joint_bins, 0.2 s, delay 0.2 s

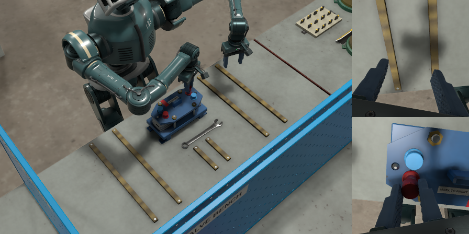R joints 82 -8 -88 97 -97 94 85, 295 129 974, 0 0 -100, 34 -94 0, 23. L joints 114 88 -114 128 90 -89 19, 325 361 992, 0 0 -100, -35 -94 0, 60. Torso joints 426. Base. Camera 1199 -696 2364, -47 39 -80, 64 77 0

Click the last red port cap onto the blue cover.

125 128 125 127 125 125 128 0 128 128 128 128 128 128 128 140 128 128 128 128
